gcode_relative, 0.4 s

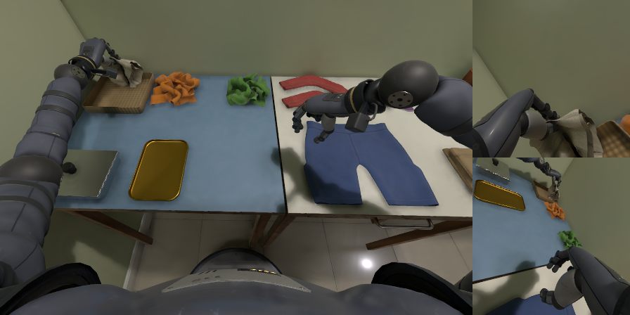R 450 -191 122, 0 0 -100, 71 70 0, 40, tips 15 19 124, 23 74 125, 6 74 125, -10 40 66, -21 39 60. L 813 447 117, 71 -1 -71, -71 0 -71, 0, tips 13 -36 125, 24 -47 125, 5 -52 126, -10 -43 56, -22 -42 51. Base. Head 0 57. Camera 120 0 516, 54 0 -84, 0 -100 0

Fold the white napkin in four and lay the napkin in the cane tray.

T1 G91 G1 X0.0 Y0.0 Z0.0 A0.0 B0.0 C0.0 S40.5
T2 G91 G1 X-27.6 Y-0.2 Z-11.4 A0.0 B1.4 C0.0 S0.0
